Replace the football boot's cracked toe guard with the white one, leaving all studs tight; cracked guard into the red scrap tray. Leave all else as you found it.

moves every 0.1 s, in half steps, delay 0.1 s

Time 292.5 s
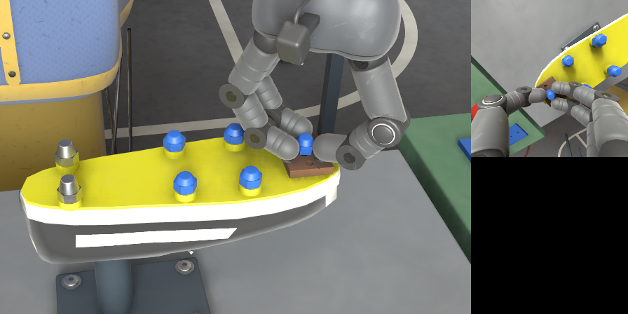C538 R521597381500600500411500546008t500483659i515512661m485513660e417463397

Ri500500499m500495500
Rt500502500i500499499m500499500
R502498501500498500500t500504498i500498498m500499498
R502498501500496500500t500505498i500496498m500498498
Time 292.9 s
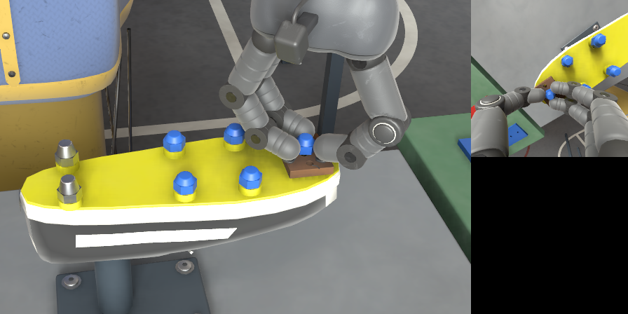C538 R520597381500600500411500545006t500482659i515511660m485511661e417463397

R502498501500496500500
Rt500501499i500500499m500500499
Rt500497500i500506500m500506500
Rt500494501i500510500m500509500
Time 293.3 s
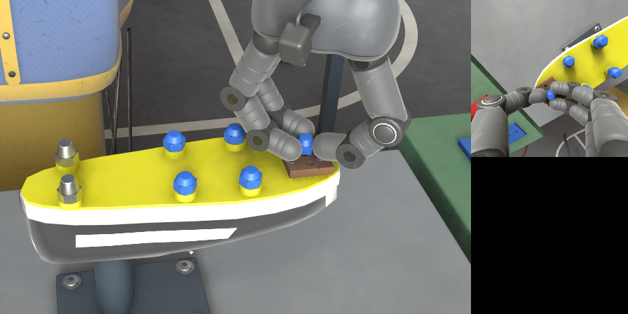C538 R521597381500600500410500544005t500484658i515511660m485511660e417463397

Rt500494501i500509500m500509500
hold
Rt500499500m500502500
hold
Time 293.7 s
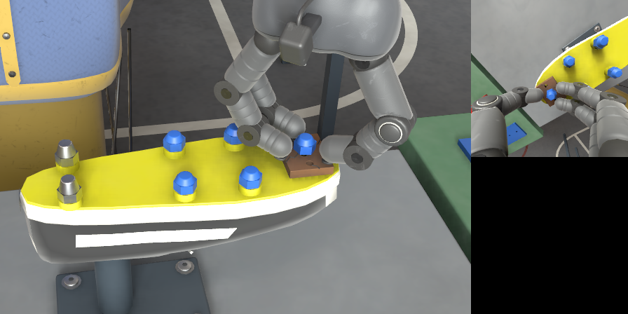C538 R521597381500600500410500544020t500478659i515521660m485521660e417463397

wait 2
R499498502500502500500
R499498502500504500500t500505500i500496500m500496500
Rt500506500i500495500m500495500
R499498502498502499500i500495500m500495500
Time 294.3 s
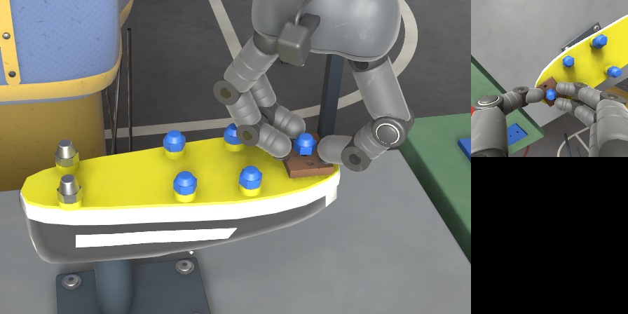C538 R521597381500600500411500545016t500481659i515519660m485519660e417463397

Rt500503500i500495500m500495500
Rt500503500i500495500m500495500
Rt500498500i500495500m500495500
Ri500495500m500495500
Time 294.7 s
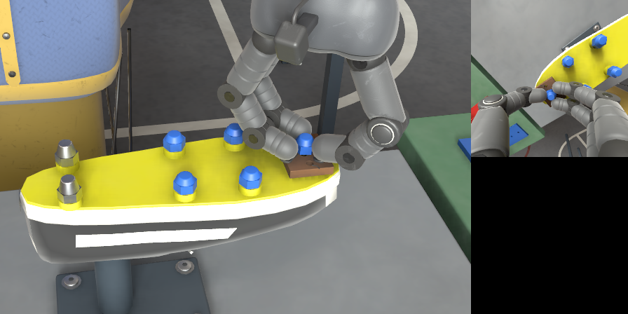C538 R520597380500600500411500546006t500484659i515512660m485513660e417463397

Ri500495500m500494500
Rt500501500i500500499m500499500
R502498501500498500500t500503499i500499499m500499498
R502498501500496500500t500505498i500498498m500498497
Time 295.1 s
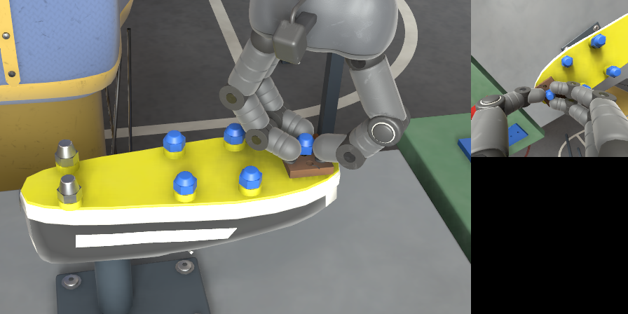C538 R520597381500600500411500545006t500482659i515510660m485511661e416463397

R500498503500496500500m500497498
R500498503t500500499i500499500m500499500
Rt500497500i500501500m500501501
Rt500496501i500503501m500502501
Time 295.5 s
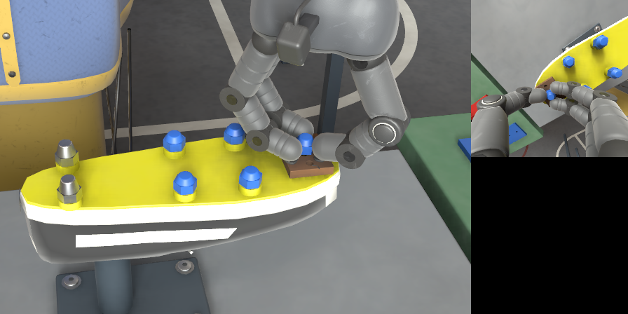C538 R520597381500600500410500544005t500484658i515510660m485512660e417463397

Rt500495501i500504500m500504501
Rt500495500i500505500m500505500
Rt500496500i500510500m500510500
Rt500499500i500507500m500509499
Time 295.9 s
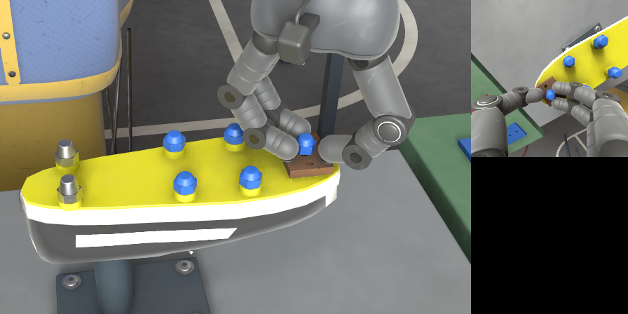C538 R521597381500600500410500544017t500477659i515516660m485517661e417463397

R499498502m500508499
Ri500501500m500502499
Rm500499500
Rm500497500
R499498502500502500500
